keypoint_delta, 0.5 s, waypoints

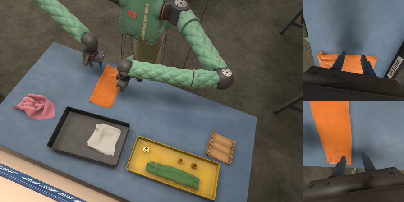R -247 967 707, 0 100 0, -100 0 8, 46. L -72 998 585, -8 100 3, -39 0 -92, 46. Base. Camera 1089, 8 89 45, 100 -9 0

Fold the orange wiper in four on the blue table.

R492514490489499467514500532 L488514511500499500499499501 B500499500
